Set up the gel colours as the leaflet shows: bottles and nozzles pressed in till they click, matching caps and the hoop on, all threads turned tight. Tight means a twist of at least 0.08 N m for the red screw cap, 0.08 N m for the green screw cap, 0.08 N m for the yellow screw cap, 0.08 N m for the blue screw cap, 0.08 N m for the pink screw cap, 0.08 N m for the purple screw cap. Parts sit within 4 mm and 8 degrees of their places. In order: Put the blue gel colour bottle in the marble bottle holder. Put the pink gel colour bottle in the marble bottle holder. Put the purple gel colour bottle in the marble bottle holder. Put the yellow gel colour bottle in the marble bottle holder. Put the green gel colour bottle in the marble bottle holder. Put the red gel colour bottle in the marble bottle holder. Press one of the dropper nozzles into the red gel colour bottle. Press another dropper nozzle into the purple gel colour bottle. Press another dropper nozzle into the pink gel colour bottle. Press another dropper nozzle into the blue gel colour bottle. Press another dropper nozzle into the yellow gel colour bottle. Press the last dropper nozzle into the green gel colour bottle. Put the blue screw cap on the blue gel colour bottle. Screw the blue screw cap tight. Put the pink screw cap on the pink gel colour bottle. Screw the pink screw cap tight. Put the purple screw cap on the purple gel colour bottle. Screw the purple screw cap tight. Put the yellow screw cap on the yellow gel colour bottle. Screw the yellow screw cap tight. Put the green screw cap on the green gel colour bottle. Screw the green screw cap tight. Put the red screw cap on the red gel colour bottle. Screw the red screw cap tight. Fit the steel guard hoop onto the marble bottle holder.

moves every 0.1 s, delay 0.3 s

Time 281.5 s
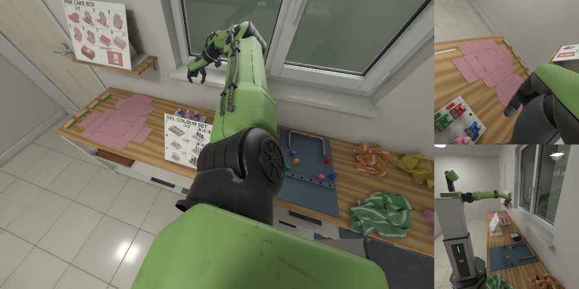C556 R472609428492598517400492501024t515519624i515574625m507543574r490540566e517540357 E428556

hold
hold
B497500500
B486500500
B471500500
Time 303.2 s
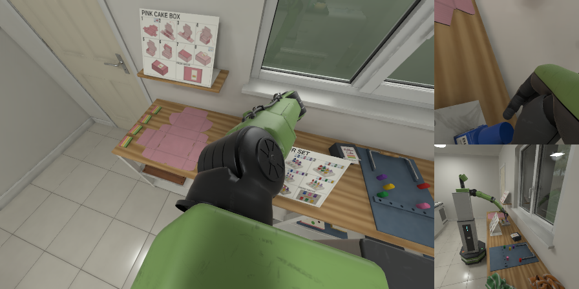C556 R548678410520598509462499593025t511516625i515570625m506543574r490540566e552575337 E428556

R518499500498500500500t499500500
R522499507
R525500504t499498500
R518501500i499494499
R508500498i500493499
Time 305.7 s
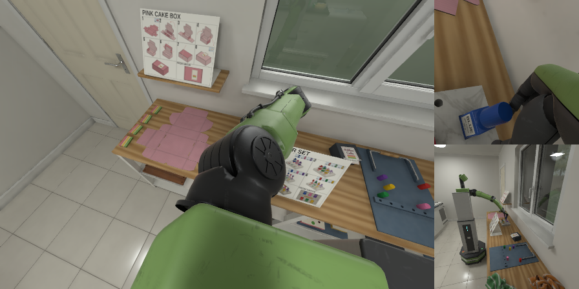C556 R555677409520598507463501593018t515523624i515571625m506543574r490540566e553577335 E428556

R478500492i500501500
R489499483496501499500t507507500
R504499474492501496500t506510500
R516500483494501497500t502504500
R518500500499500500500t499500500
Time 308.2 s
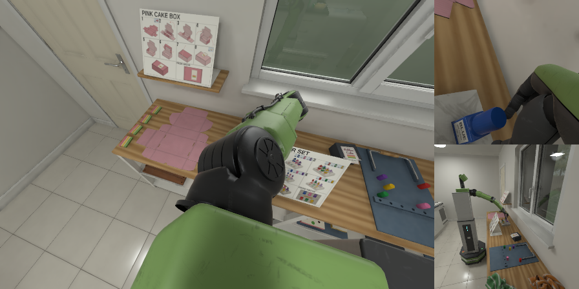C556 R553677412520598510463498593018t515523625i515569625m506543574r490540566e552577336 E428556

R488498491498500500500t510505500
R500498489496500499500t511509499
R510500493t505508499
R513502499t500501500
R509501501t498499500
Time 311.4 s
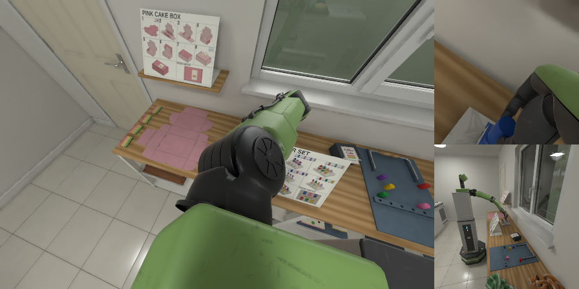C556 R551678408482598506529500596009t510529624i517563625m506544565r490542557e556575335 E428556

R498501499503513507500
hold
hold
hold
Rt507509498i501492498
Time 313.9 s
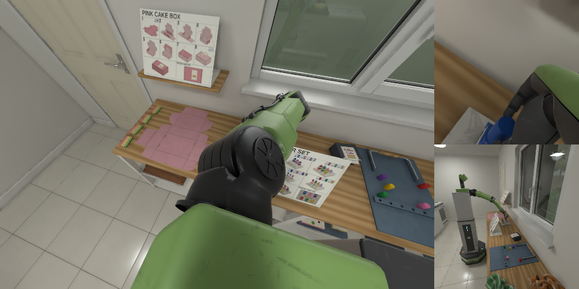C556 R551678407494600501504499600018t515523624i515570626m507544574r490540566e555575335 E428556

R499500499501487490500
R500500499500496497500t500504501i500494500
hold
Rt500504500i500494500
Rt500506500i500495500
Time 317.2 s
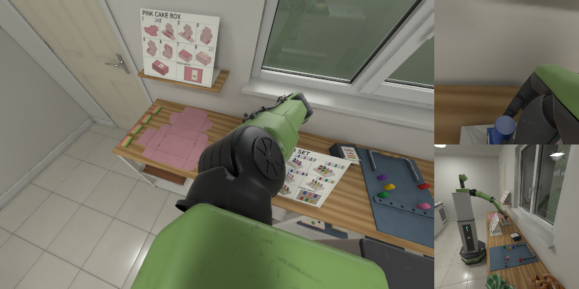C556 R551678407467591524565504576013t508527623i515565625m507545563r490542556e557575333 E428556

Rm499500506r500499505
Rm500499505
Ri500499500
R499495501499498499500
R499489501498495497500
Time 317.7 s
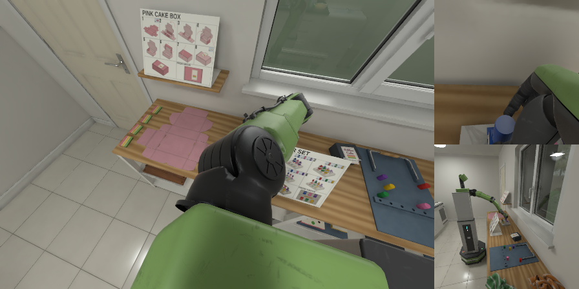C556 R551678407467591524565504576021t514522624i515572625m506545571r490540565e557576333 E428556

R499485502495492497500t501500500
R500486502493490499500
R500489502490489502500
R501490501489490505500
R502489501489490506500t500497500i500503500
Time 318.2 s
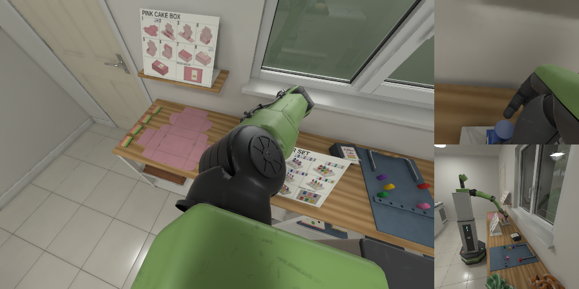C556 R551674408468593517559506581020t515522624i515571625m507544574r490540566e555568338 E428556

R503488501491488506500
R509488498493484502500
R519491493496480497500
R532495486497481495500
R543499479497488495500
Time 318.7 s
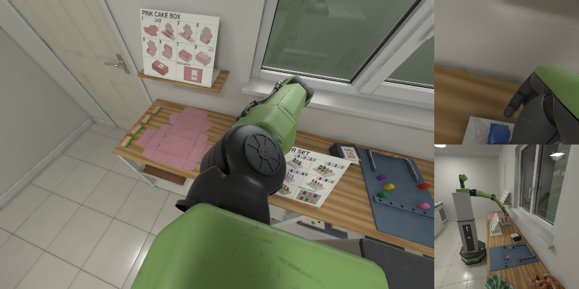C556 R552668408459591493540525588024t515520624i515574625m507544574r490540566e554566339 E428556

R544501477497495496500
R537503479498499497500
R524502485499500498500
R510501493
hold
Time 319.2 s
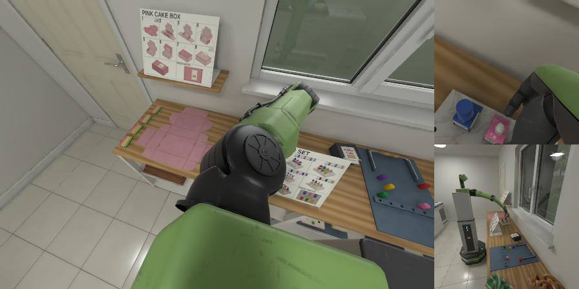C556 R570667398469593480521528594025t515519624i515574625m507544574r490540566e559569334 E428556

hold
hold
hold
B496500500
B489500500
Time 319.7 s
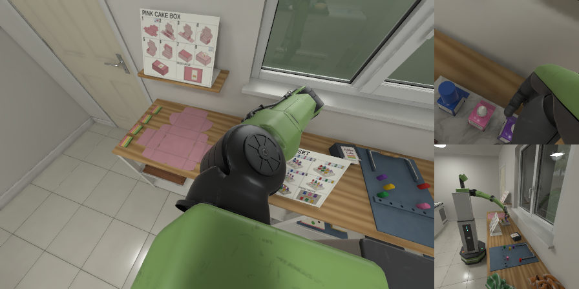C556 R575667395470593479522528593025t515519624i515574625m507544574r490540566e561570332 E428556

B480500500
R503500499500501500500 B472500500
B464500500
R501500499 B457500500
B450500500
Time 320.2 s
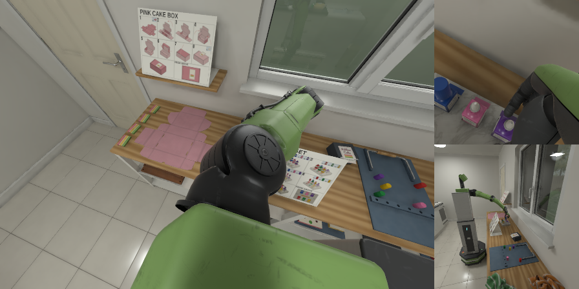C556 R575667395470593479522528593025t515519624i515574625m507544574r490540566e561569332 E428556

B444500500
B439500500
B435500500
B431500500
B427500500
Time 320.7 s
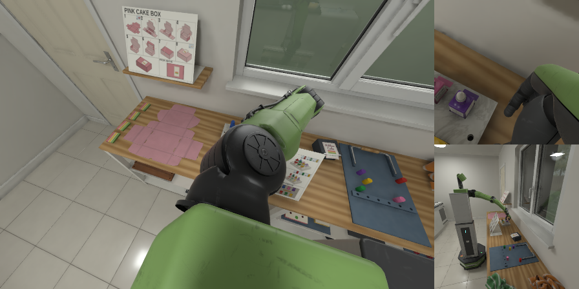C556 R575668395470593479523528593025t515519624i515574625m507544574r490540566e561569333 E428556

B426500501
B425500501
B425500500
B426500500
B428500500
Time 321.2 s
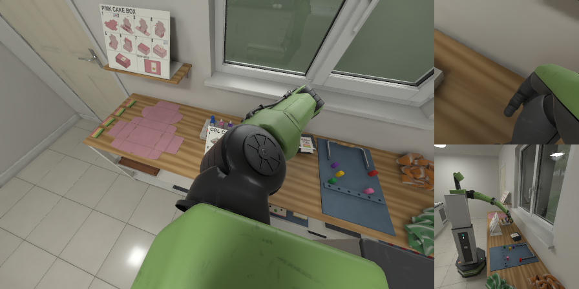C556 R575668395470593479523528593025t515519624i515574625m507544574r490540566e560569333 E428556

B431500500
B435500500
B439500500
B444500500
B451500500
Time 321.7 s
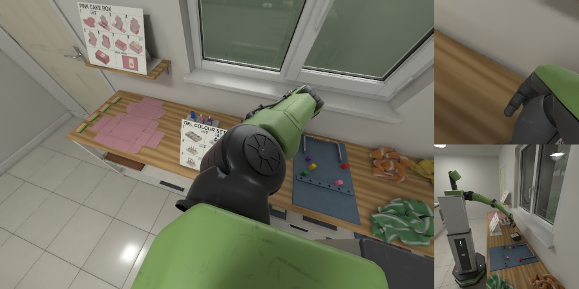C556 R574668395470593479522528593025t515519624i515574625m507544574r490540566e560569333 E428556

B458500500
B465500500
B473500500
B481500500
B489500500
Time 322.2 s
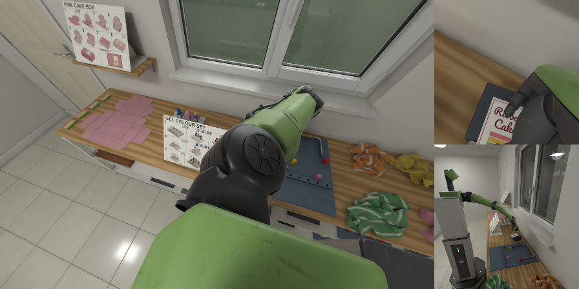C556 R574668395470593479522528593025t515519624i515574625m507544574r490540566e560569333 E428556

hold
hold
hold
hold
hold
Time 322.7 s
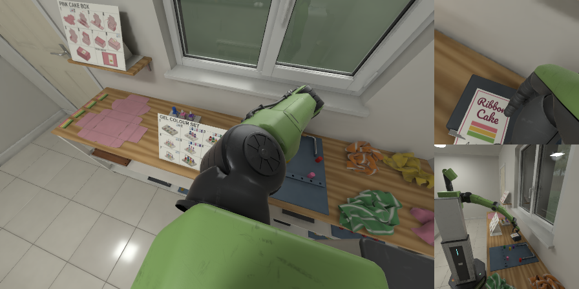C556 R574668395470593479523528593025t515519624i515574625m507544574r490540566e560569333 E428556

R511503491500501499500
R522507482499501498500
R533511473499502497500
R539513467499502496500
R543513462499502495500
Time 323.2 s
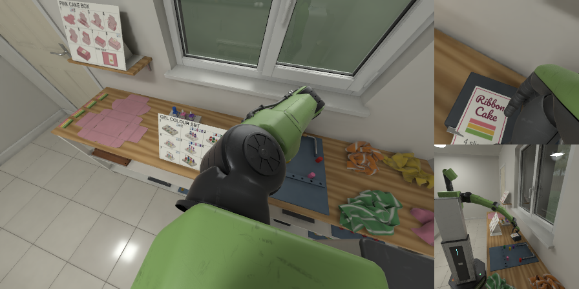C556 R579669392471593479524529593025t515519624i515574625m507544574r490540566e562570331 E428556

R543513460498502495500
R542512459498503494500
R541511457498503494500
R541510456498503494500
R539509456498503494500
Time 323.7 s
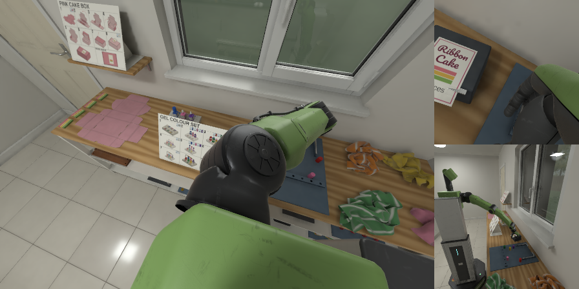C556 R600676373478595478530528591025t515519624i515574625m507544574r490540566e570575319 E428556

R538508455498503493500
R537507454498503492500
R536506454497503492500
R535505454497503492500
R530504459498502493500
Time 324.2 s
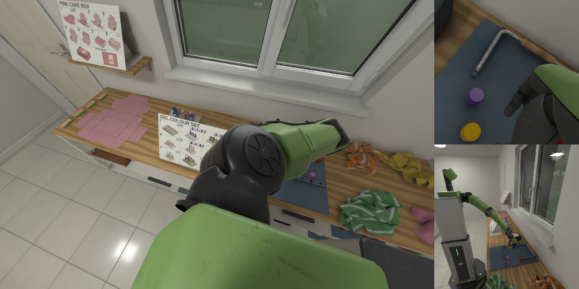C556 R620681349487596475538528588025t515519624i515574625m507544574r490540566e575580307 E428556

R524503466498502494500
R517501475498502495500
R512500483499501496500
R506500491499501498500
hold
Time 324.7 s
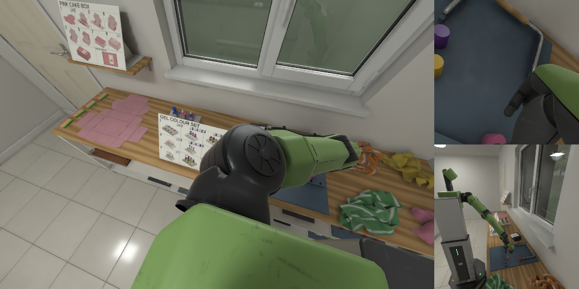C556 R635683330497596472545526585025t515519624i515574625m507544574r490540566e578583297 E428556

hold
hold
hold
hold
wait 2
R499504500500500498500
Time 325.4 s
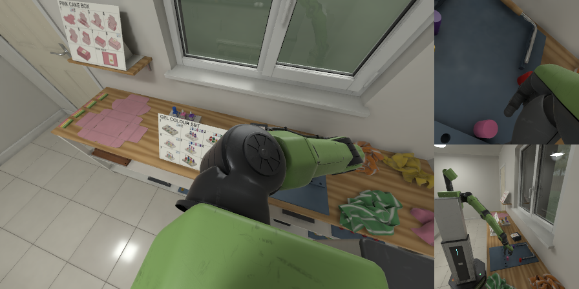C556 R636683328499596471546526585025t515519624i515574625m507544574r490540566e578582296 E428556

R498508500500500495500
R497512500501501492500
R498513500502502489500
R497513500502502488500
R498511499502502487500
R498512499502501489500
R498514499502501491500
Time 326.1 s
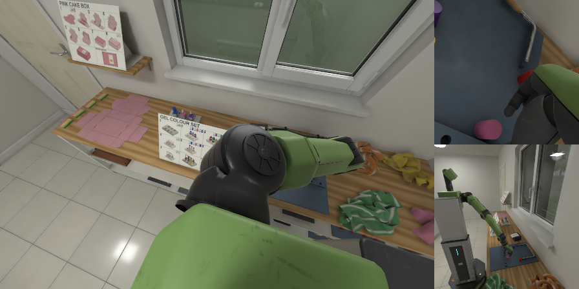C556 R636688328511596472551519584025t515519624i515574625m507544574r490540566e579582296 E428556

R499513500
R500510500
R500506500
hold
hold
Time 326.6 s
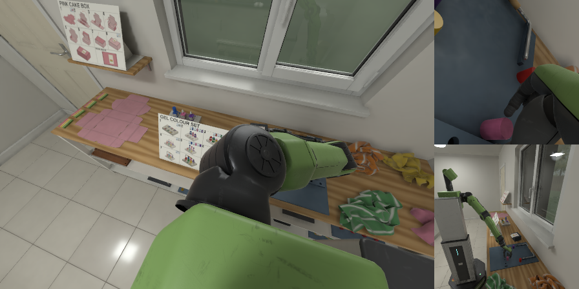C556 R636694328524594474554509584025t515519624i515574625m507544574r490540566e575588295 E428556

Rt500504500i500497500
Rt500505500i500496500
hold
Rt500504500i500496500
Rt500503500i500496500
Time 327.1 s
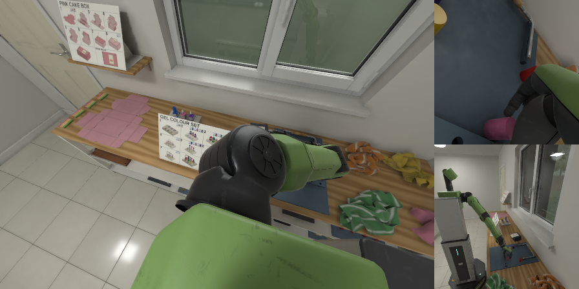C556 R636695328524594475554509584021t515522624i515572625m507544574r490540566e575589295 E428556

Rt500503500
Rt500503500i500496500
Rt500503500i500496500
Rt500503500i500496500
Rt500501500i500499500
Rt500505499i500495499m500500499r500500499
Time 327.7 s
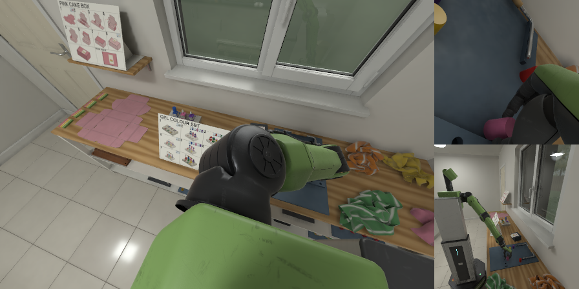C556 R636695328524594475554509584013t515527624i515566625m507544574r490540566e575589295 E428556

Rt501509497i501491497m500500497r500500497
Rt501511497i502490497
Rt501511497i502489497m500500497r500500497
Rm500500497r500500497
Rm500500497
Rm500500497r500501497
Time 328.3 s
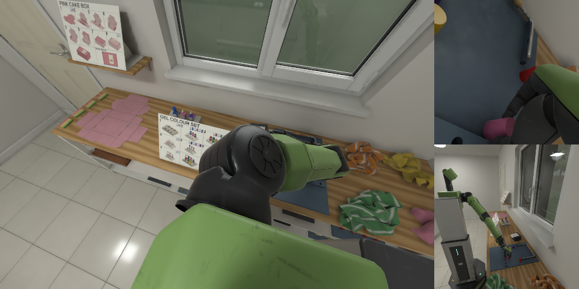C556 R636695328524594475554509584010t515529624i516564625m507544571r490540563e575589295 E428556

R500499500
R501493500500500501500m500500497r500501497
R501486500499500503500
R501483500498499508500m500500497r500501498
R500484502497497513500
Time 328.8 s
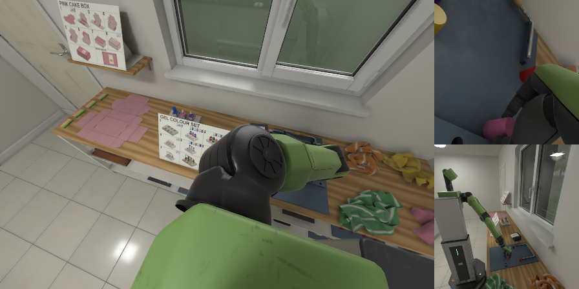C556 R636695328524594475554509584010t515529624i516564625m507544567r490541559e576588295 E428556

R495484511496492514500
R487484523496486514500m500501499r500501499
R478486535496479512500
R471487541496475509500
R467487544497473507500
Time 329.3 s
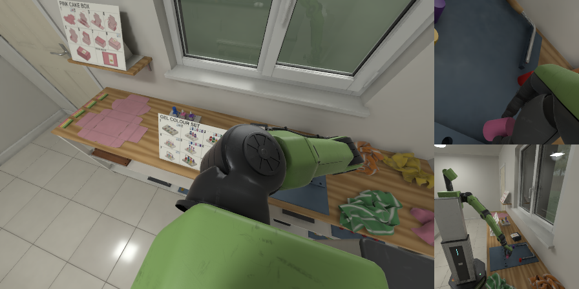C556 R634687331510595472544521587010t515529624i516564625m507544564r490542556e578581299 E428556

R465487544498473506500
R463488544500473505500
R462488543501472504500
R461487541501472504500
R459487540502472504500
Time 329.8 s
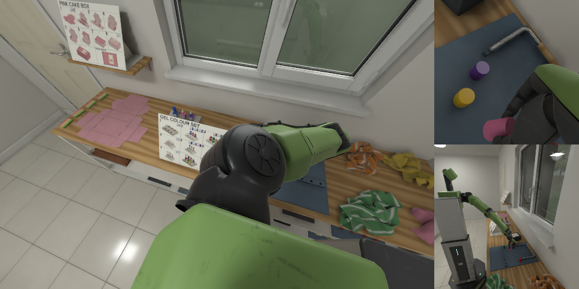C556 R619680352509595470498530595011t515529624i516564625m507545563r490543556e573580311 E428556

R458487539503473503500
R457487537504473503500
R456487535504473503500
R455487534505473502500
R453488533507473502500
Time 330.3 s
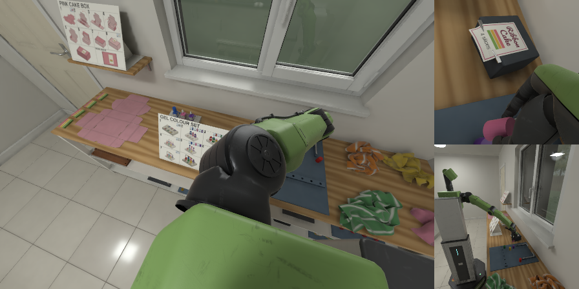C556 R598673374517597480451525583011t515529624i516564625m507545563r490543556e566577323 E428556

R453488532508473502500
R452488530509473502500
R451487529510474502500
R451488528511475502500
R454489525511477502500
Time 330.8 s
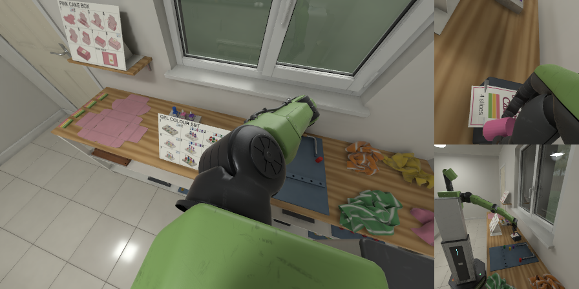C556 R575667393518598500416515552011t515529624i516564625m507545563r490543556e558575333 E428556

R461491520510481502500
R470493515508486501500
R483496508505492501500
hold
hold
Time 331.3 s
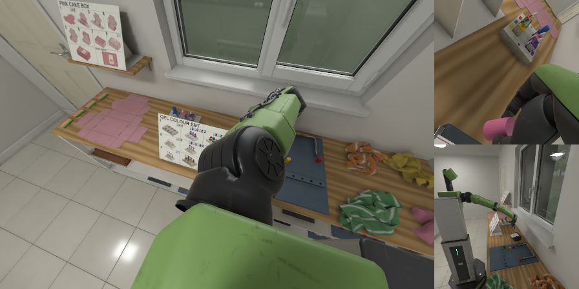C556 R552662407511596524402507517011t515529624i516564625m507545563r490543556e551573339 E428556

hold
hold
hold
hold
hold
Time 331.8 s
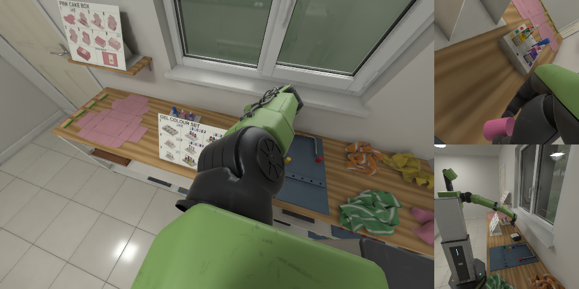C556 R549661408509596528401506512011t515529624i516564625m507545563r490543556e551573339 E428556

B502500500
B508500500
B517500500
B526500500
B535500500
B544500500
B551500500
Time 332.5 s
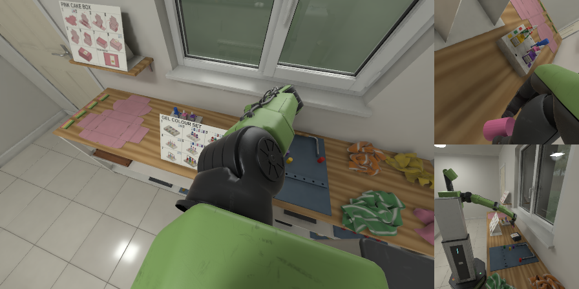C556 R549661408509596528401505513011t515529624i516564625m507545563r490543556e550573339 E428556

B557500500
B563500500
B568500500
B571500500
B572500500
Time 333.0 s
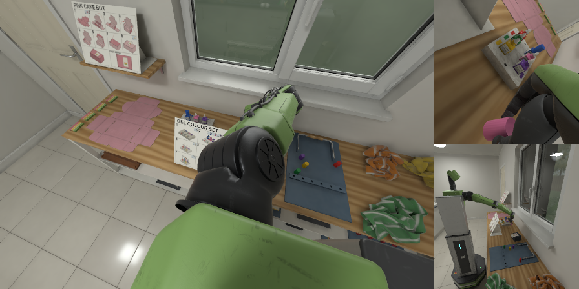C556 R549661408509596528401505513011t515529624i516564625m507545563r490543556e550573339 E428556

B574500500
B573500500
B571500500
B569500500
B565500500
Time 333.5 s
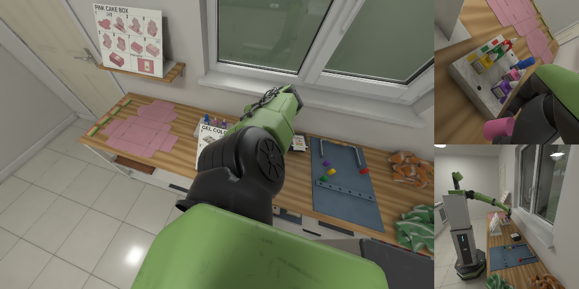C556 R549661408509596528401506513011t515529624i516564625m507545563r490543556e551573339 E428556

B560500500
B554500500
B547500500
B539500500
B530500500
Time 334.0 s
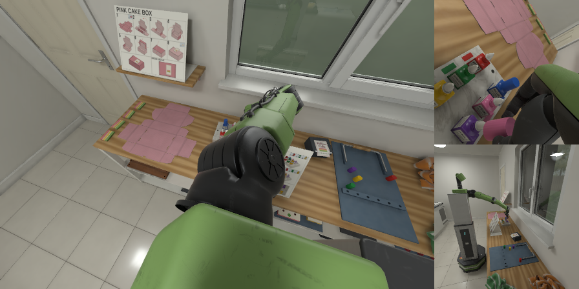C556 R550661408509596527401506513011t515529624i516564625m507545563r490543556e551573339 E428556

B521500500
B512500500
hold
hold
hold
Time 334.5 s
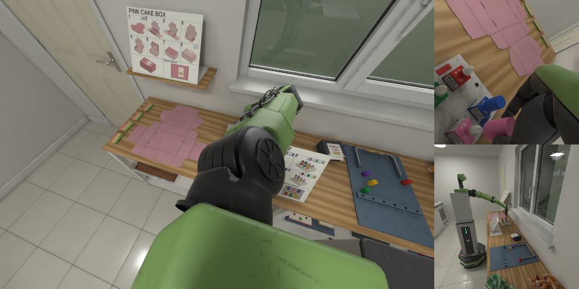C556 R550661408509596527401506513011t515529624i516564625m507545563r490543556e551573339 E428556

hold
hold
R495507502501503500500
R493514503502507500500
R494518502502509500500
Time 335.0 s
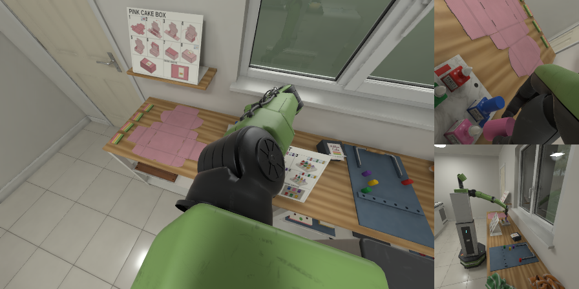C556 R549661408509596528401506513011t515529624i516564625m507545563r490543556e551573339 E428556

R497517501502509500500
R499511500501506500500
R500504500
hold
hold
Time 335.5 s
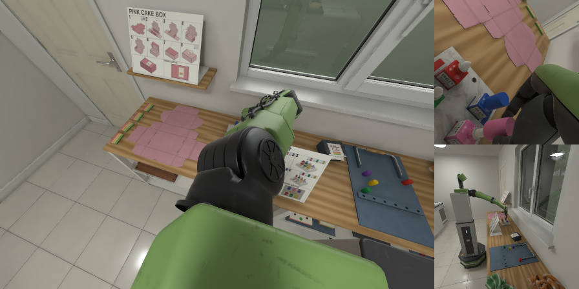C556 R547668409513595529404505526011t515529624i516564625m507545563r490543556e551576337 E428556

R500503500501501500500t502513497i501487496
R501507500502503500500t503517495i502483494
R500510499502505500500
R500511499501507500500t502517495
R499511499501507500500
R499510500502506500500i503483494
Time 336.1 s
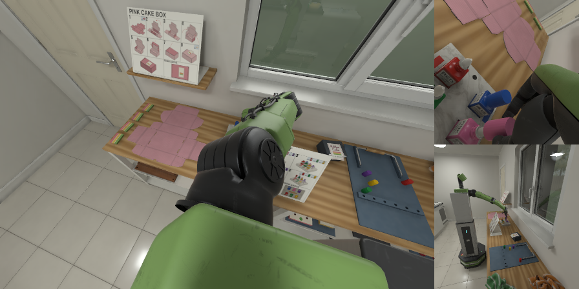C556 R547670409514594530404505529010t516529624i515564625m507545563r490543556e551578336 E428556

R500509500502506500500t501517495
R501508499501505500500
R500507499501504500500
R499505501501504499500
R500503501498510498500
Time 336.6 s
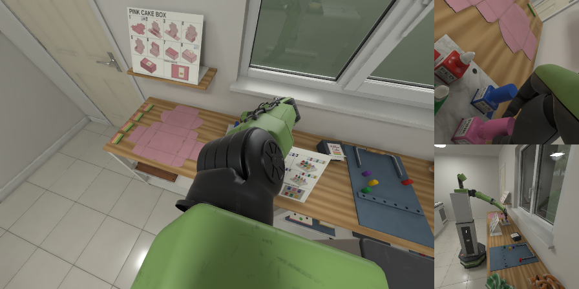C556 R548675409517594531408504540009t516530624i515563625m507545563r490543556e551581335 E428556

R499502501496516497500
R499502502497519497500
R499502502498521498500
R500502502500527501500
R500501501502531504500
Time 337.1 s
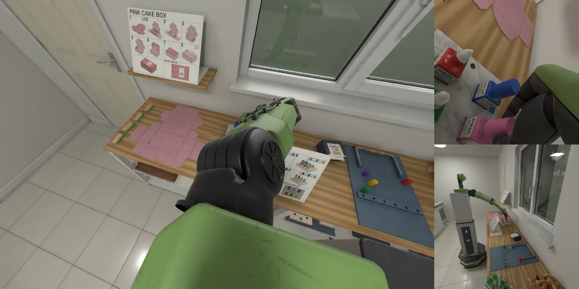C556 R547677410525594525417508555010t515529624i516563624m507545563r490543556e552578336 E428556

R501501501502528506500
R501501501501521507500
R502501500500517509500
R502501500500515509500t502514496i502489497
R502501500500510506500t501505499i501496499
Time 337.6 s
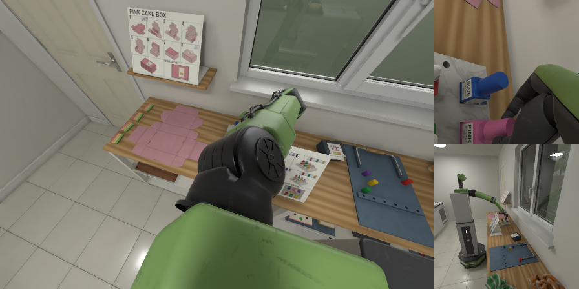C556 R547677410529595513449504586010t515528624i516562624m507545563r490543556e553574338 E428556

R501501500t501499500i500501500
R500501500500501501500t501497500i500501500
Rt501496500i500502500
R500501500i500502500
hold
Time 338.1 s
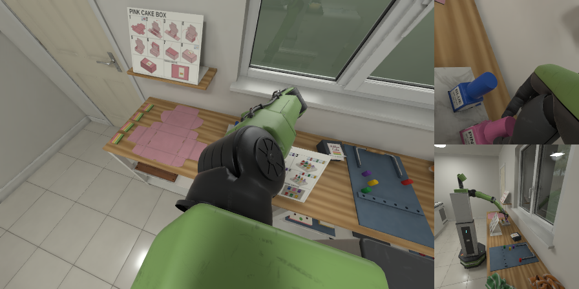C556 R548677410521597509465499594013t514527624i516564625m507545563r490543556e553574337 E428556

Rt500499500i499502500m500499504r500499503
Ri499502500m500498507r500498506
Ri499503500m500498507r500498508
Rm499500506
R495500498i500502501m499501504r500499504
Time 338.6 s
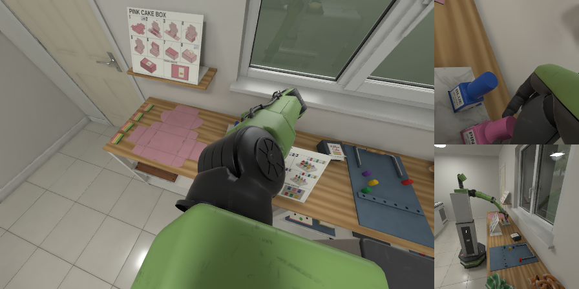C556 R547677410521597509465499594017t515524624i515567625m507544565r490542557e553574337 E428556

R490500494m500500502
R492499487498500498500m500500502r500500502
R499499483497500497500
R508500493
R514500504500500501500
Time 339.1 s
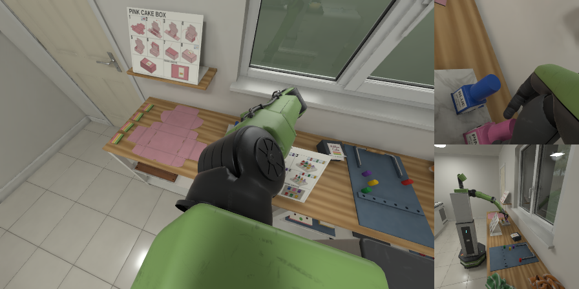C556 R545677408521597508465500594018t515524624i515571626m506543573r490540565e553572338 E428556

R521500507500501501500
R523500506i499496499
R512500516504500502500i499493499
R495500526508499503500i500494499
R484500518i500499500
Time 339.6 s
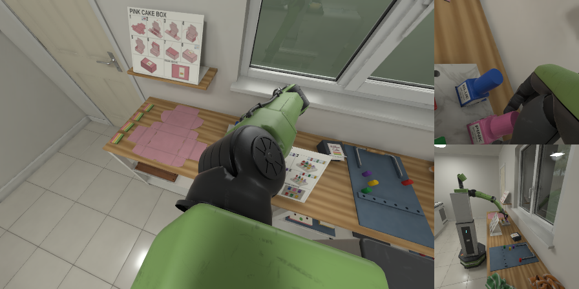C556 R551677407522597506466502594021t515523624i515575626m506543574r490540566e554572337 E428556

R481500501501500500500
R479500494i500501500
R478499493t505503500
R488499482496500499500t508508500
R502499473493501496500t508511500
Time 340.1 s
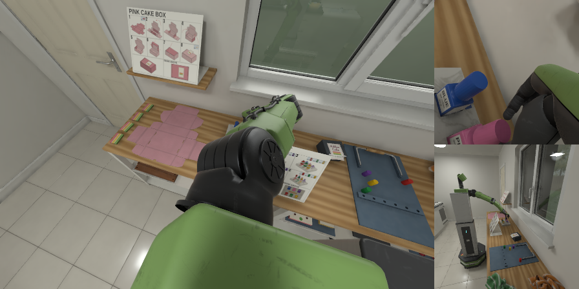C556 R547677413520597512465496594022t510519624i515570625m506543574r490540566e552577336 E428556

R514500483t503505500
R518500500498500500500t499500500
R522499505
R525500503
R518500500499501499500t499499500i500494499
